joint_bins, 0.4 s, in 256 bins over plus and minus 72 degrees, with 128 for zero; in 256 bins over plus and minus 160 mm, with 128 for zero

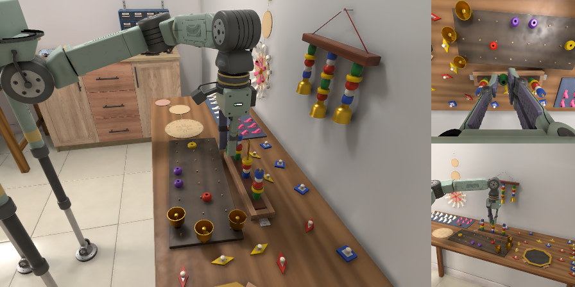R joints -18 104 82 89 76 97 106, 703 -260 142, 0 -1 -100, -1 100 -1, 18. Torso joints 525. Base. Camera 564 -737 468, 18 82 -54, 98 -21 1

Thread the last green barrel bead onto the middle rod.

131 131 128 108 129 134 144 35 128 128 128 128
